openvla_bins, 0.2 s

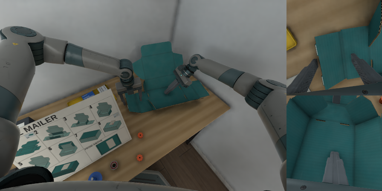R 154 -23 847, -55 62 56, -28 -77 57, 0. L -66 32 786, 7 58 81, 96 -26 11, 90. Base. Head 5 53. Camera 1484, 0 -60 -80

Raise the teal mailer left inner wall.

128 128 129 128 128 128 0 135 123 125 128 128 128 179 128 128 128 128 128
